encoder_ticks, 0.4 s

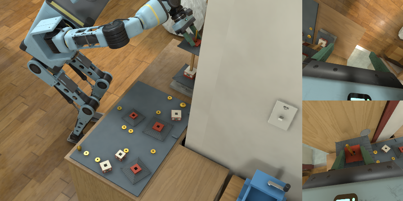R joints 147 10 -99 74 -113 85 82, 694 -66 1061, 69 -23 -68, -31 -95 0, 47. L joints 151 22 -84 64 108 -115 48, 567 162 1130, 0 0 -100, 0 100 0, 110. Torso joints 316. Base. Camera 854 -1401 2143, -17 64 -75, 96 29 2
3717,2158,926,2889,765,3016,2978,47,3760,2294,1094,2780,3272,739,2594,110,316,0,0,2048

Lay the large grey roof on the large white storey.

3678,2170,905,2932,727,2997,3029,38,3760,2294,1093,2780,3272,739,2593,110,316,0,0,2048
